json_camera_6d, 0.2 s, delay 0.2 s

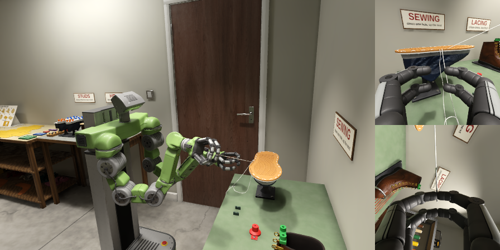R 112 114 892, 67 15 -73, 26 -97 4, 0, tips 18 -7 130, 18 6 131, -18 6 130, -18 -6 130. L 259 196 1182, 74 12 -66, -66 26 -70, 22, tips 18 19 131, 18 -19 131, -18 -19 131, -18 19 131. Base. Camera 1444, -5 -97 -24
{"right": {"position": [0.112, 0.114, 0.892], "rotation": [0.699, 0.214, 0.683, 0.256, -0.966, 0.041], "gripper": 0.000, "thumb": [0.018, -0.007, 0.130], "index": [0.018, 0.006, 0.131], "middle": [-0.018, 0.006, 0.130], "ring": [-0.018, -0.006, 0.130]}, "left": {"position": [0.259, 0.196, 1.182], "rotation": [-0.090, -0.957, -0.276, -0.662, 0.265, -0.701], "gripper": 0.022, "thumb": [0.018, 0.019, 0.131], "index": [0.018, -0.019, 0.131], "middle": [-0.018, -0.019, 0.131], "ring": [-0.018, 0.019, 0.131]}, "base": [0.000, 0.000, 0.000]}

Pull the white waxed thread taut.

{"right": {"position": [0.025, 0.088, 0.811], "rotation": [0.712, 0.215, 0.668, 0.262, -0.965, 0.031], "gripper": 0.000, "thumb": [0.018, -0.005, 0.128], "index": [0.018, 0.001, 0.128], "middle": [-0.018, 0.000, 0.127], "ring": [-0.018, 0.000, 0.128]}, "left": {"position": [0.241, 0.184, 1.149], "rotation": [-0.308, -0.820, -0.483, -0.624, 0.557, -0.548], "gripper": 0.022, "thumb": [0.018, 0.019, 0.131], "index": [0.018, -0.019, 0.130], "middle": [-0.018, -0.019, 0.131], "ring": [-0.018, 0.019, 0.131]}, "base": [0.000, 0.000, 0.000]}
